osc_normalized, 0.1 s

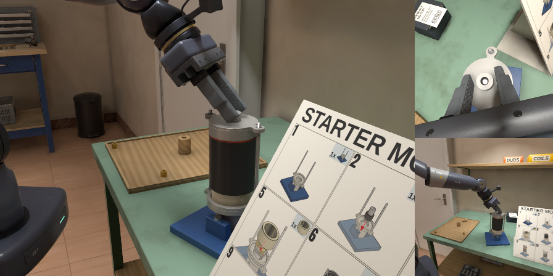R 564 -77 224, 62 -17 -76, -26 -96 0, 33. Camera 577 -656 394, -9 93 -35, 100 9 -1

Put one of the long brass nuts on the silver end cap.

[-0.009, 0.009, 0.016, 0.000, 0.000, 0.000, 0.40]
